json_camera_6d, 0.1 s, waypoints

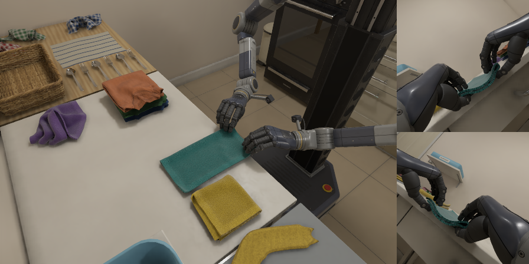R 107 -9 873, -35 93 -13, -24 -22 -94, 15, tips 15 31 125, 21 61 126, 4 61 126, -12 61 122, -28 61 109. L 159 47 818, -82 47 33, 56 54 63, 15, tips 15 -31 125, 21 -60 125, 4 -61 126, -12 -61 122, -28 -64 109. Base. Camera 1415, 0 -70 -71
{"right": {"position": [0.107, -0.009, 0.873], "rotation": [0.906, 0.297, -0.301, -0.241, -0.222, -0.945], "gripper": 0.015, "thumb": [0.015, 0.031, 0.125], "index": [0.021, 0.061, 0.126], "middle": [0.004, 0.061, 0.126], "ring": [-0.012, 0.061, 0.122], "little": [-0.028, 0.061, 0.109]}, "left": {"position": [0.159, 0.047, 0.818], "rotation": [-0.121, -0.702, 0.702, 0.556, 0.538, 0.634], "gripper": 0.015, "thumb": [0.015, -0.031, 0.125], "index": [0.021, -0.060, 0.125], "middle": [0.004, -0.061, 0.126], "ring": [-0.012, -0.061, 0.122], "little": [-0.028, -0.064, 0.109]}, "base": [0.000, 0.000, 0.000]}

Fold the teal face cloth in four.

{"right": {"position": [0.108, -0.009, 0.877], "rotation": [0.905, 0.301, -0.300, -0.235, -0.235, -0.943], "gripper": 0.000, "thumb": [0.015, 0.038, 0.125], "index": [0.021, 0.053, 0.126], "middle": [0.004, 0.054, 0.126], "ring": [-0.012, 0.055, 0.122], "little": [-0.028, 0.054, 0.109]}, "left": {"position": [0.162, 0.048, 0.820], "rotation": [-0.121, -0.707, 0.697, 0.549, 0.537, 0.641], "gripper": 0.002, "thumb": [0.015, -0.038, 0.125], "index": [0.021, -0.054, 0.125], "middle": [0.004, -0.053, 0.126], "ring": [-0.012, -0.054, 0.122], "little": [-0.028, -0.058, 0.109]}, "base": [0.000, 0.000, 0.000]}
